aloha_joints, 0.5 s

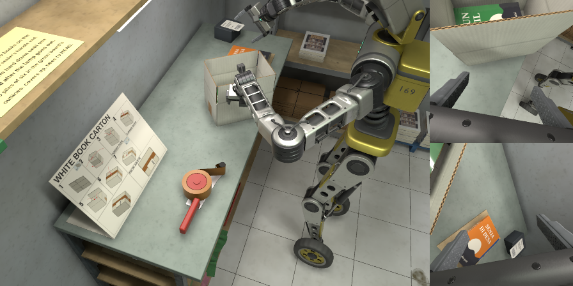R joints 90 37 -87 100 49 -77 -20, 591 -146 292, 69 -5 -72, 72 -3 69, 110. L joints 71 64 -76 112 93 -62 -25, 441 190 199, 18 -46 -87, -93 -37 0, 101. Torso joints 475. Base. Camera 76 1118 1082, 31 -59 -75, -89 -47 0
[1.236, 1.123, -1.334, 1.950, 1.629, -1.082, -0.439, 0.92, 1.569, 0.640, -1.521, 1.747, 0.862, -1.340, -0.350, 1.00, 0.475, 0.000, 0.000, 0.000]

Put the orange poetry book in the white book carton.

[1.236, 1.123, -1.334, 1.949, 1.628, -1.081, -0.440, 0.92, 1.318, 0.992, -1.607, 1.871, 0.323, -0.871, -0.192, 1.00, 0.475, 0.000, 0.000, 0.000]
